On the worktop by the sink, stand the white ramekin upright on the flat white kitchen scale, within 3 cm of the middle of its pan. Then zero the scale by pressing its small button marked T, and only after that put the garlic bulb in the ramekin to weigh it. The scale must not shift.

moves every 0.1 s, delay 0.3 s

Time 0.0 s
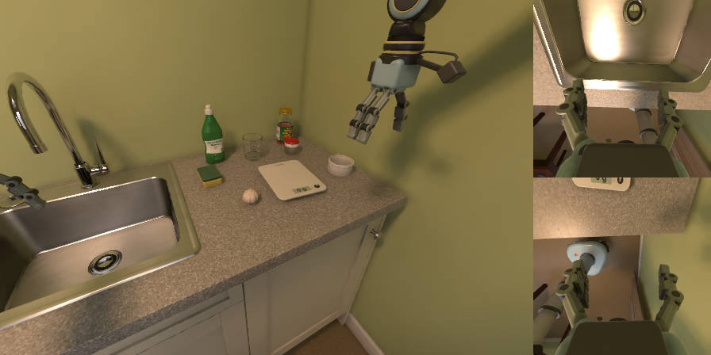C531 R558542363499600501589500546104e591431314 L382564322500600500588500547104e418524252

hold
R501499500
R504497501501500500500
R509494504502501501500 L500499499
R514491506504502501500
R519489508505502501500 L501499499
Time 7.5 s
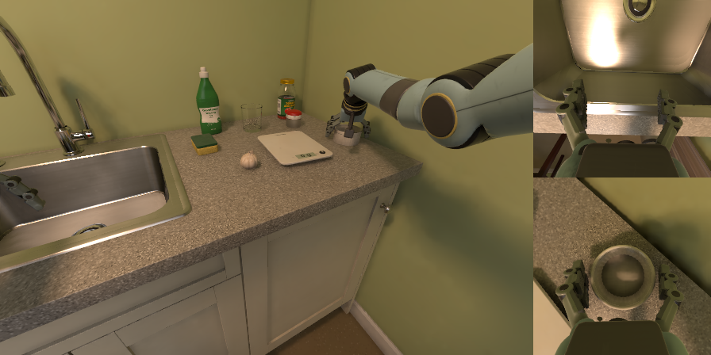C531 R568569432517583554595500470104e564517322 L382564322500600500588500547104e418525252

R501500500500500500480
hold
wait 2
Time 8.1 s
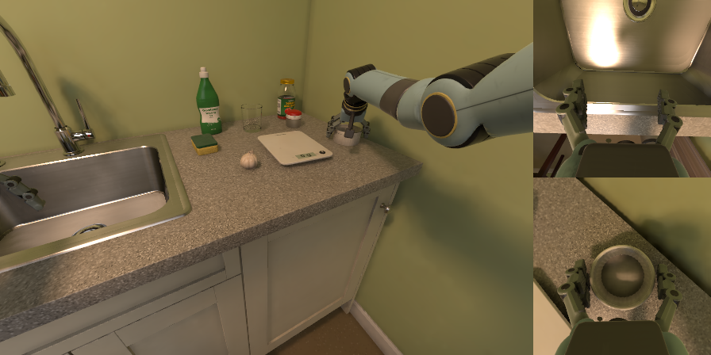C531 R568570432517583553595500470095e564517322 L382564322500600500588500547104e418525252

R500499499
R500499499501500500490
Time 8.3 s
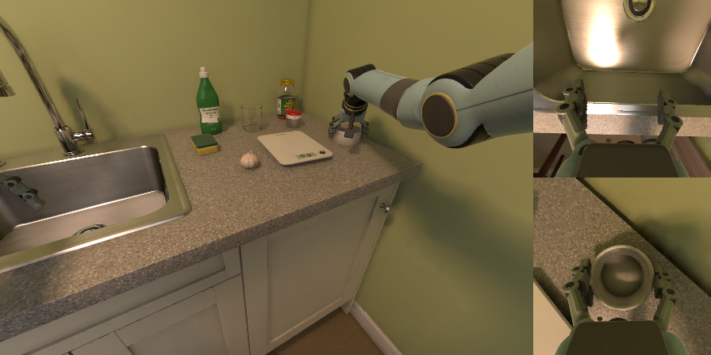C531 R568570432517583553595500470088e564517322 L382564322500600500588500547104e418525252

hold
hold
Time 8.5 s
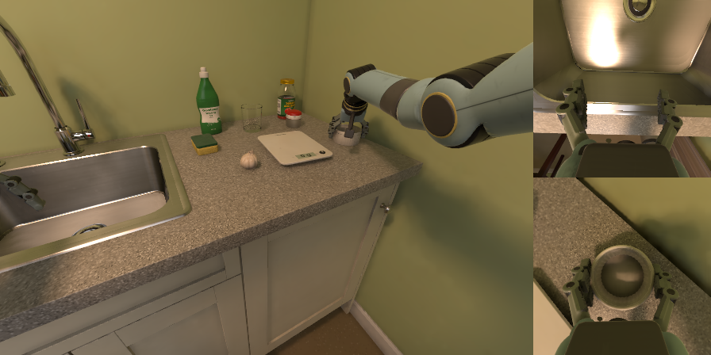C531 R568570432517583553595500470088e564516322 L382564322500600500588500547104e418525252

hold
hold
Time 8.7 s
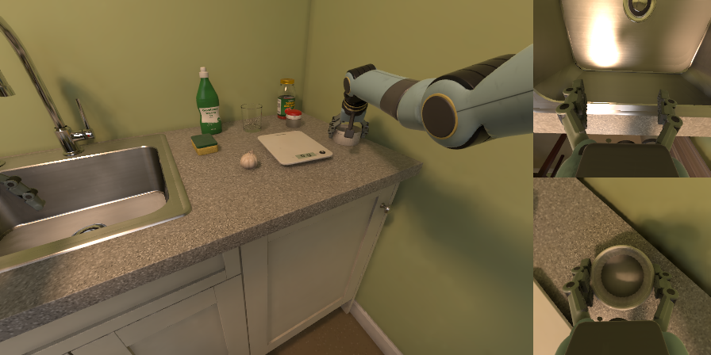C531 R568569432517583554595500470087e564517322 L382564322500600500588500547104e418525252

hold
hold
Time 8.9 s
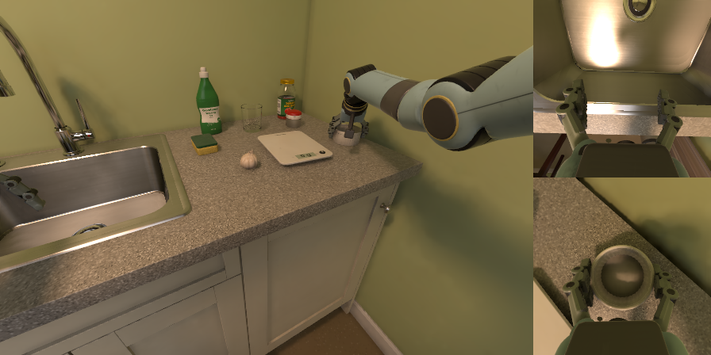C531 R568569432517582554595500470087e565517322 L382564322500600500588500547104e418525252

R500499499
hold
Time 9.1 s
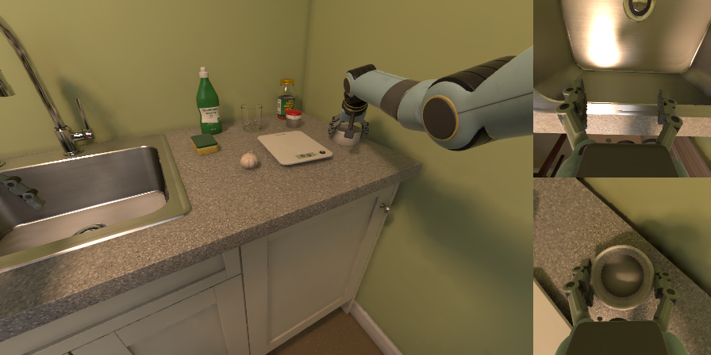C531 R568569432517582554595500470087e565517322 L382564322500600500588500547104e418525252

hold
R500487499
R498476499
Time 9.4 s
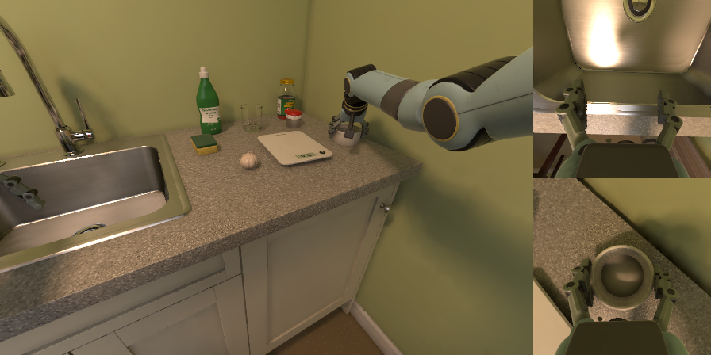C531 R568569432517582554595500470087e565517321 L382564322500600500588500547104e418525252

R488467496500500500500
R475467493
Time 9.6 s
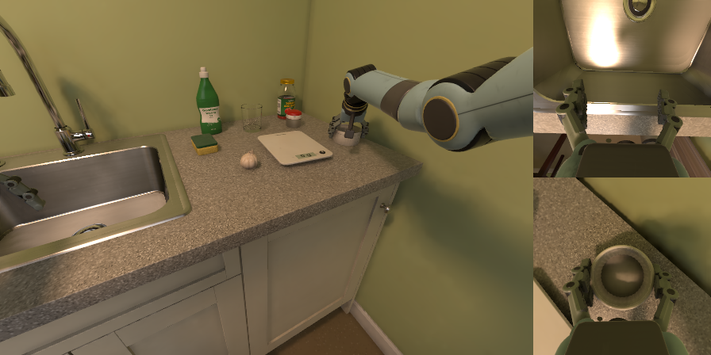C531 R568569432517583554595500470087e565517321 L382564322500600500588500547104e418525252

R462476489
R455487488
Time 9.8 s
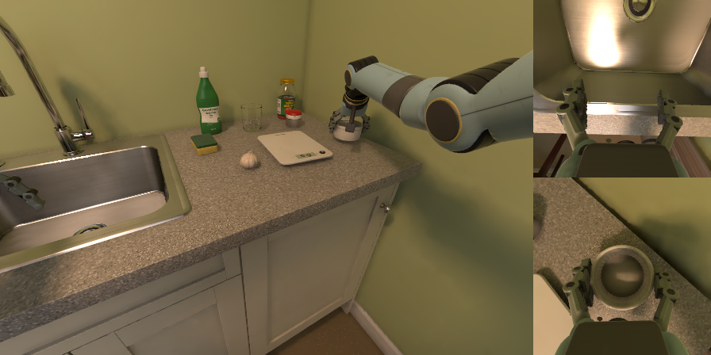C531 R567564431517583554596500470087e565518321 L382564322500600500588500547104e418525252

R452495487
R452497486
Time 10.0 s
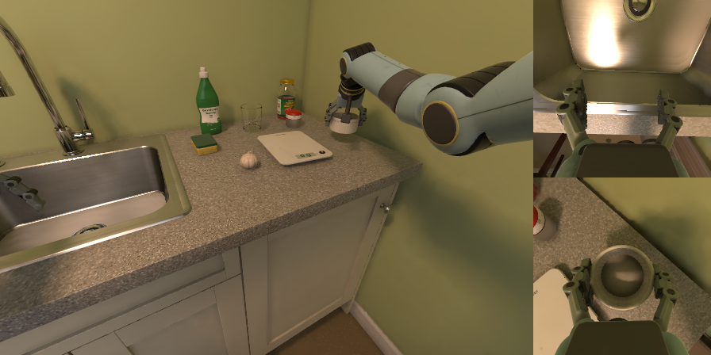C531 R561557430517582554596500470087e564519321 L382564322500600500588500547104e418525252

R452499486
R452499486
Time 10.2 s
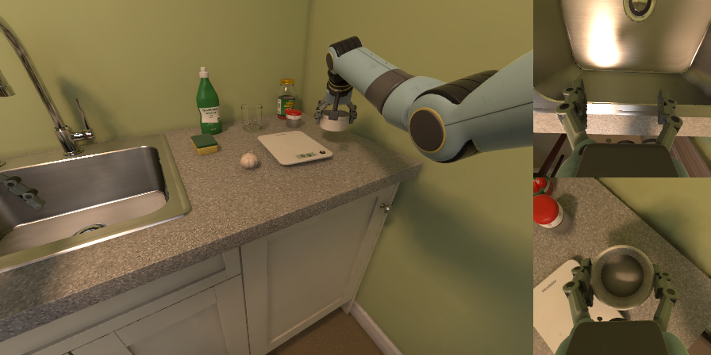C531 R551555427517582554596500470087e560521320 L382564322500600500588500547104e418525252

R453499487
R456501487
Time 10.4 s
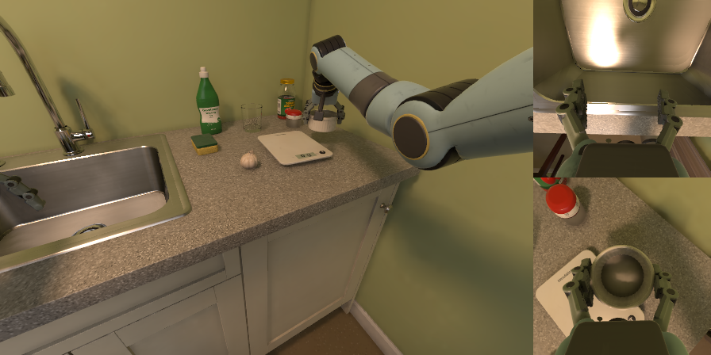C531 R541555424517582554596499470087e554523318 L382564322500600500588500547104e418525252

R467506490
R479510494
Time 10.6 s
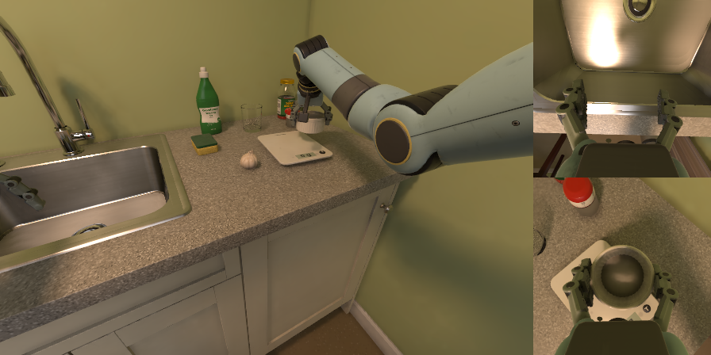C531 R531555421517582554596499470087e548524317 L382564322500600500588500547104e418525252

R491508497
hold
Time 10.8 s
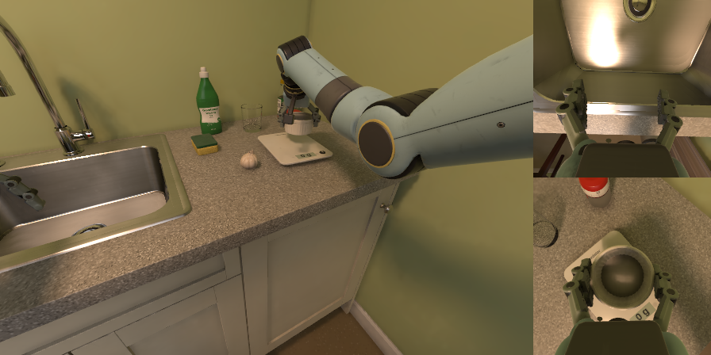C531 R522556419517583554596499471087e542524316 L382564322500600500588500547104e418525252

hold
hold
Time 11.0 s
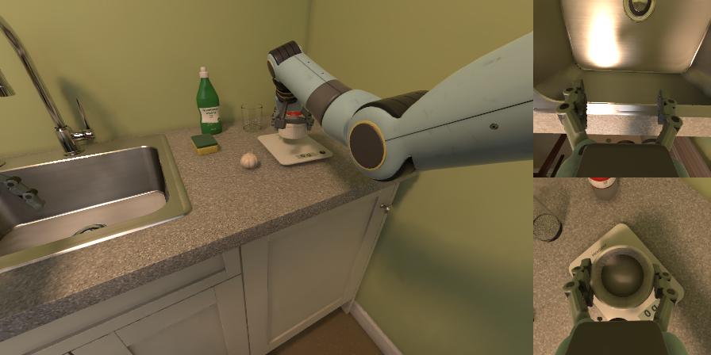C531 R519558418517583554596499471087e539525315 L382564322500600500588500547104e418525252

R500505500
R499512501
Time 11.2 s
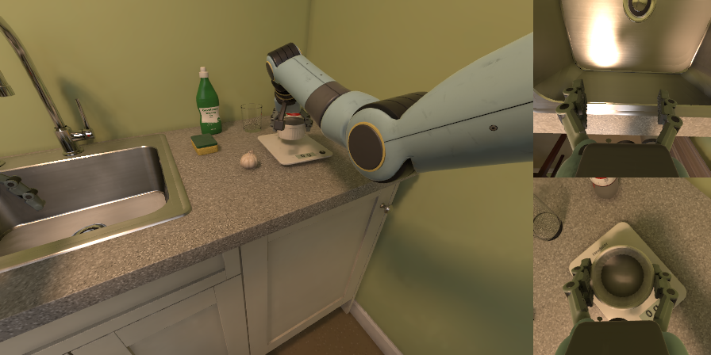C531 R518559418517583554596499471087e538525314 L382564322500600500588500547104e418525252

R499513500
R499509500
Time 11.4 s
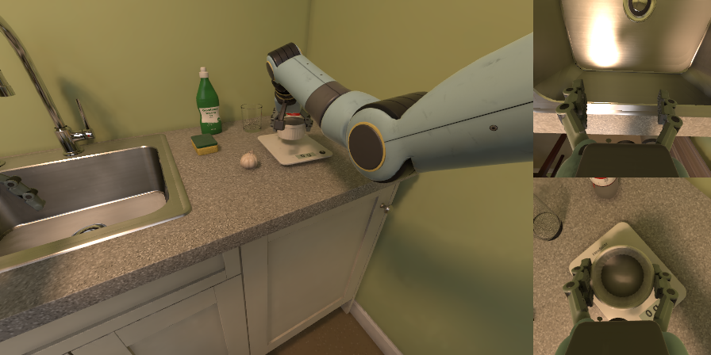C531 R518559418517583554596500471087e538525314 L382564322500600500588500547104e418525252

R499506500
R499505500
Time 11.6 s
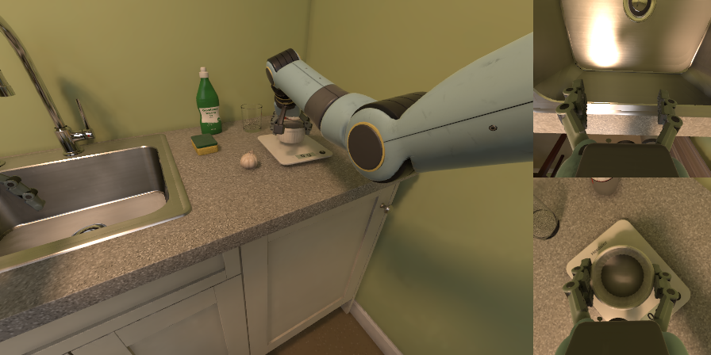C531 R518562418517583554596499470087e538525314 L382564322500600500588500547104e418525252

R499503499
hold
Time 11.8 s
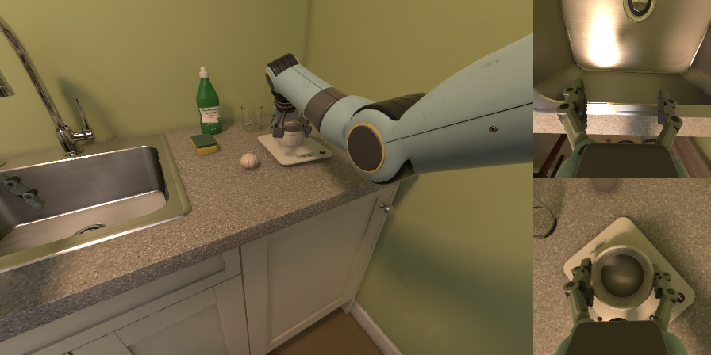C531 R518564418517583554596499470087e538525314 L382564322500600500588500547104e418525252

hold
R500501500500500500513
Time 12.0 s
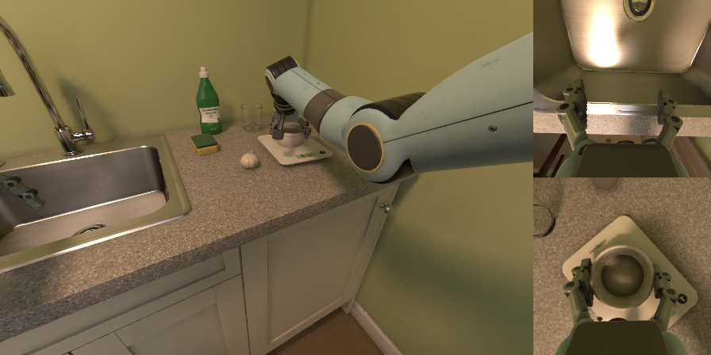C531 R518565419517583554596499471087e538525314 L382564322500600500588500547104e418525252

hold
hold
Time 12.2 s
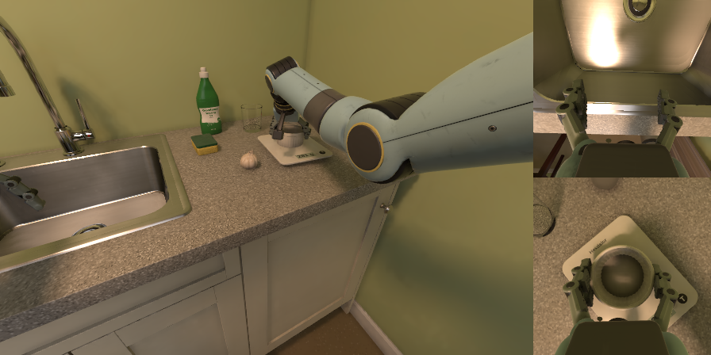C531 R518565419517583554596499471087e538525314 L382564322500600500588500547104e418525253

hold
hold
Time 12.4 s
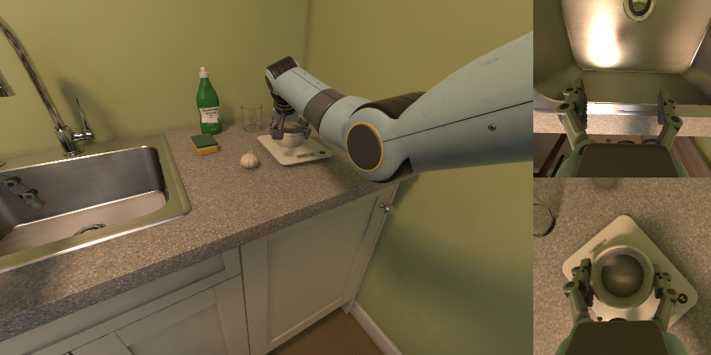C531 R518565419517583553596499471092e537525314 L382564322500600500588500547104e418525253

hold
hold
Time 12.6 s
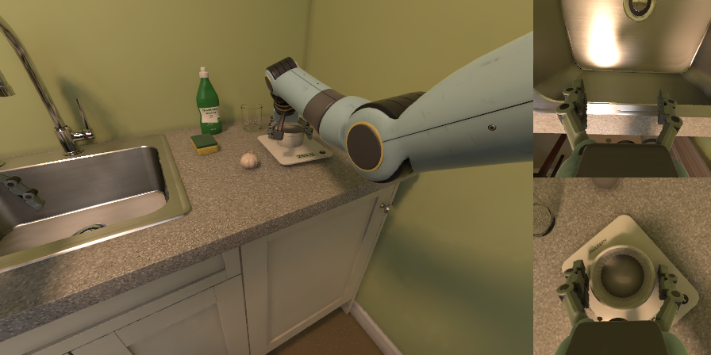C531 R518565419517583554596499471103e538525314 L382564322500600500588500547104e418525252

hold
R500497499
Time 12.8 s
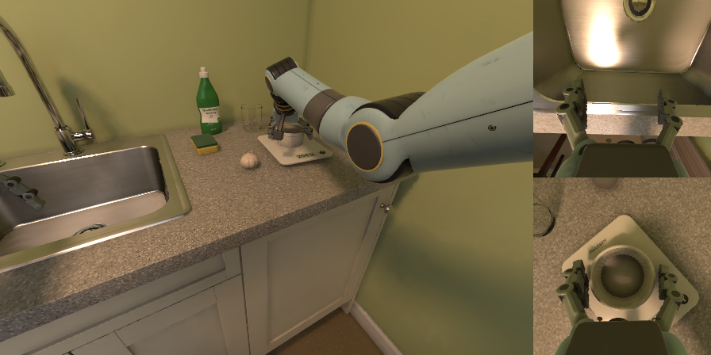C531 R518565419517583554596499471103e537525314 L382564322500600500588500547104e418525253

R500486499
R500475499
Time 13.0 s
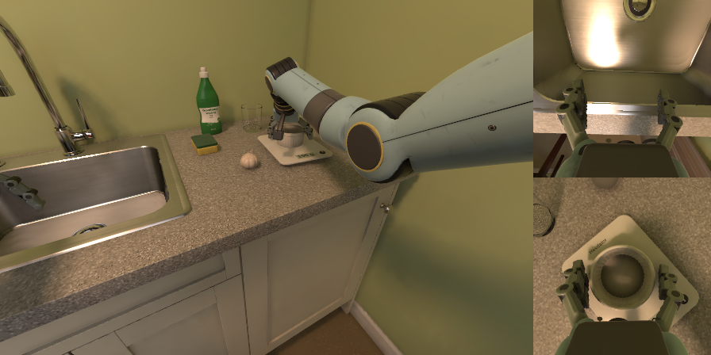C531 R518565419517583554596499471103e537525314 L382564322500600500588500547104e418525252

R501469499
R501471499
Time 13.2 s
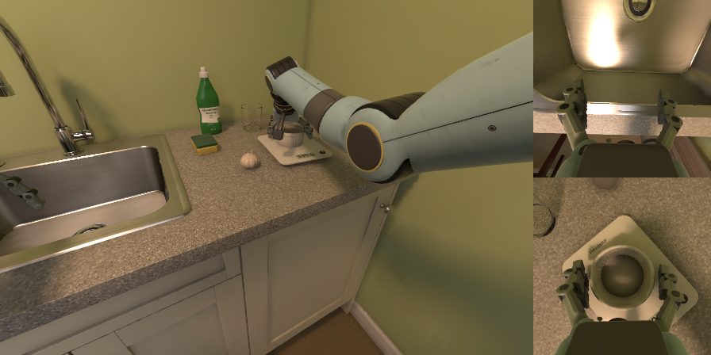C531 R518565418517583554596499471103e537525314 L382564322500600500588500547104e418525252

R501482500
hold
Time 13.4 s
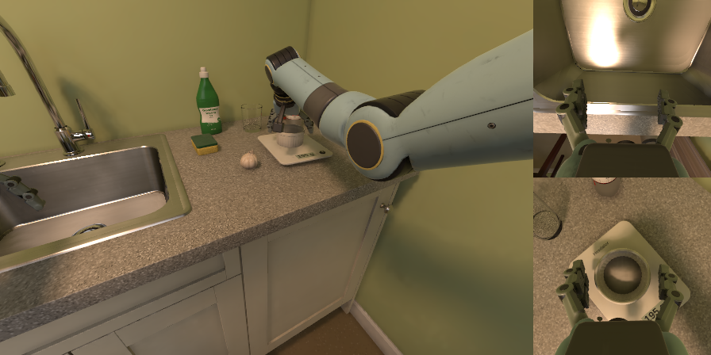C531 R518559418517583554596499471103e538524314 L382564322500600500588500547104e418525252

hold
R500499500
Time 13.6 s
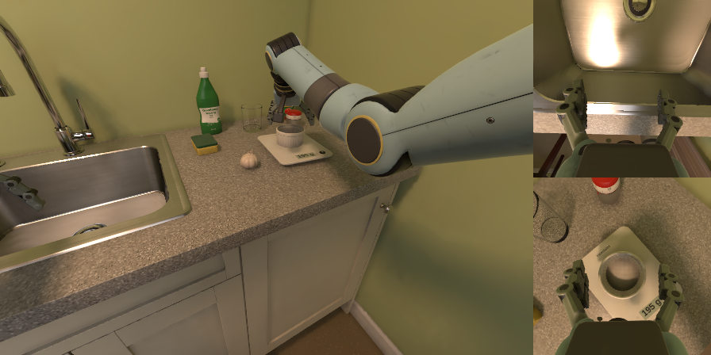C531 R518553418517583554596500471103e538523315 L382564322500600500588500547104e418525253

hold
hold
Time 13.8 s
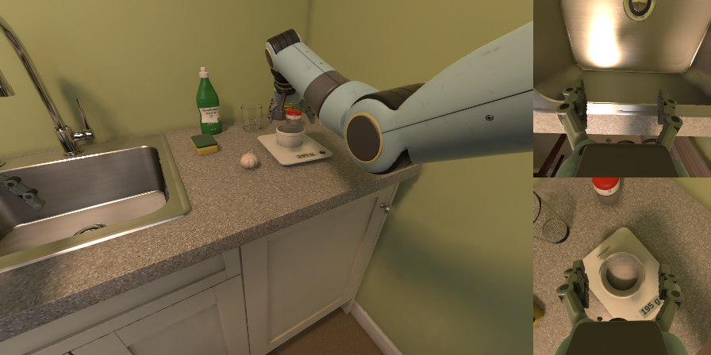C531 R518553418517583554596499471103e537523316 L382564322500600500588500547104e418525252

R509500494499500501460
R518500487497499501460
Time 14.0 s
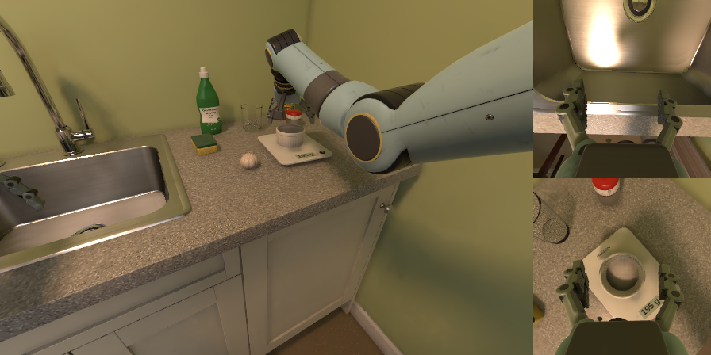C531 R518552419517583554596499471103e537523316 L382564322500600500588500547104e418525252

R525501483494498502460
R526500482491498502460
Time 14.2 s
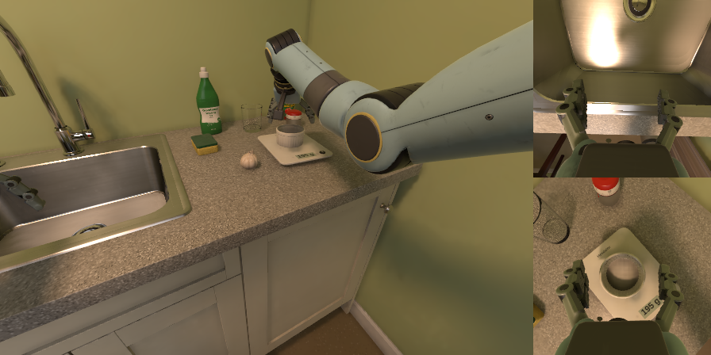C531 R518552418517583554596499471103e537523316 L382564322500600500588500547104e418525252

R526500481489498502460
R525501481489498503460
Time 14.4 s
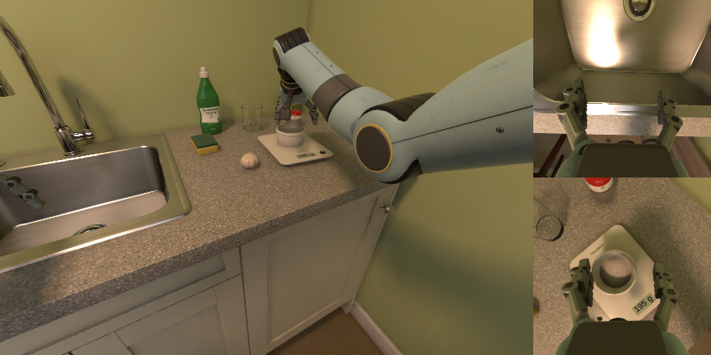C531 R522552415516584552596500472085e541525315 L382564322500600500588500547104e418525252

R526503481489498503460
R526506481489497503465
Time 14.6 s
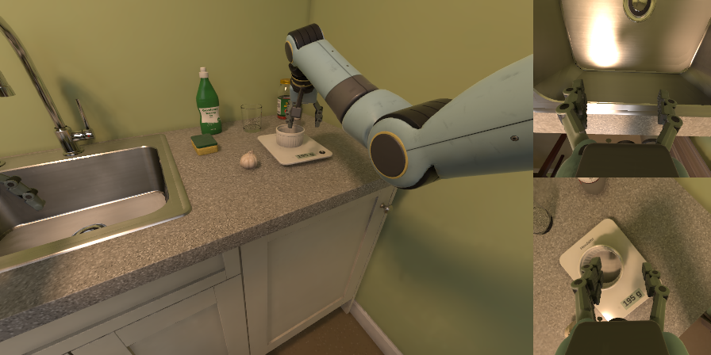C531 R528553412513588546596499473057e546527314 L382564322500600500588500547104e418525253

R522512484489497503500
R517518487490498502500
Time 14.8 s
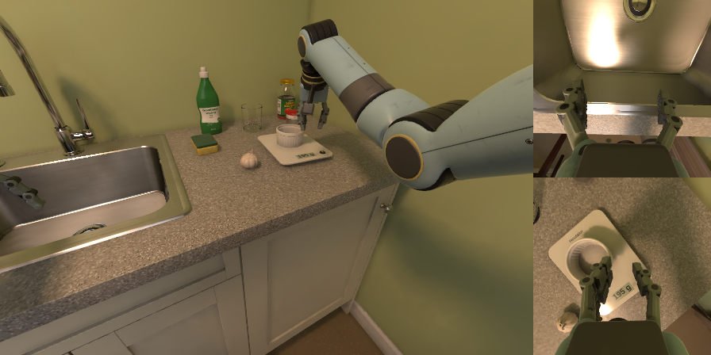C531 R533553408511591539597500475027e551528315 L382564322500600500588500547104e418525252

R510523492493499501500
R504524497496499501500
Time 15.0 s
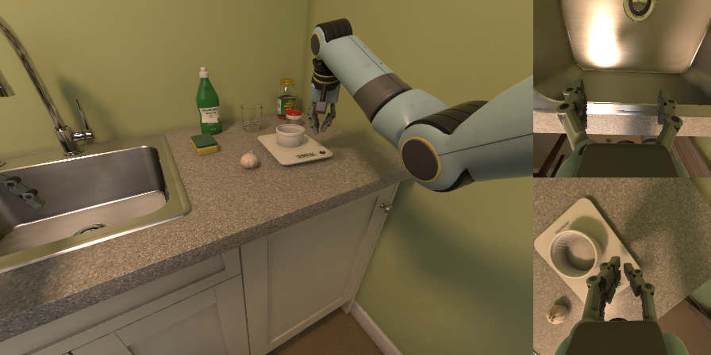C531 R538554404508594533597500477000e557528315 L382564322500600500588500547104e418525253

R501519499
R500513499
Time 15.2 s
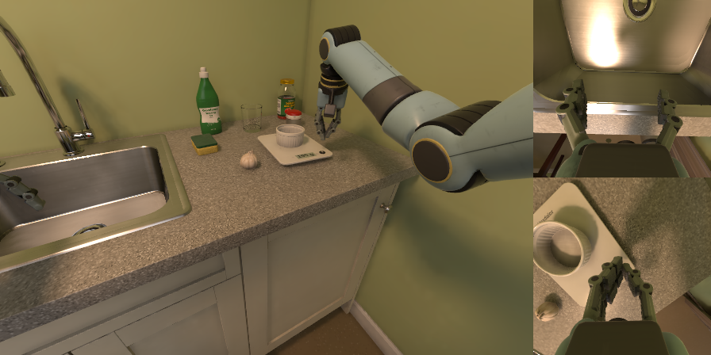C531 R541559402506596526598500478000e561528314 L382564322500600500588500547104e418525252

R500509499
R500508499
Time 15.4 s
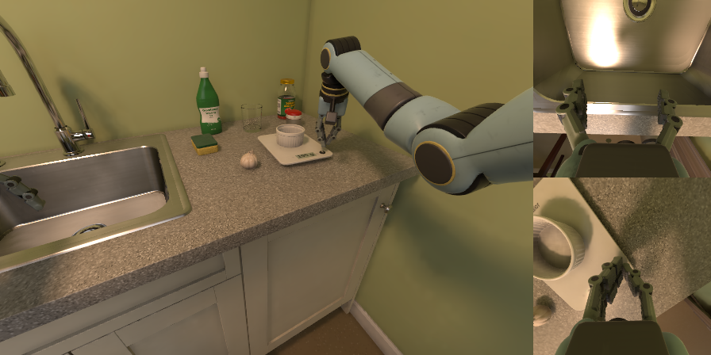C531 R542564401505597524598500479000e561529314 L382564322500600500588500547104e418525252

R500505500
R500502500
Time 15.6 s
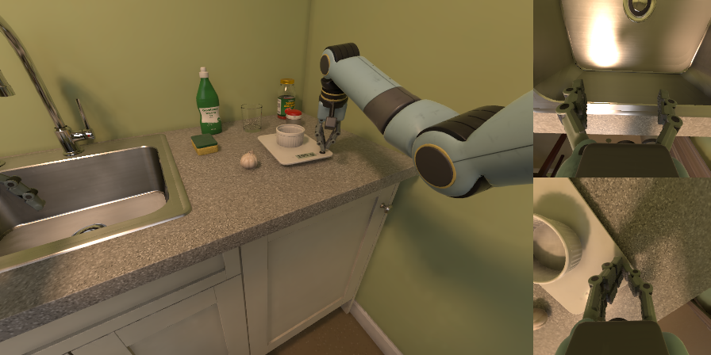C531 R542566401505597524598500479000e561529313 L382564322500600500588500547104e418525252

R500493500
R500481499
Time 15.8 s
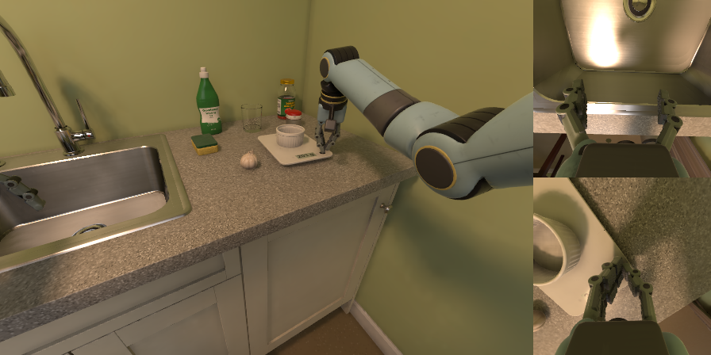C531 R542567401505597524598500479000e561530313 L382564322500600500588500547104e418525253

R500473499
R500473499
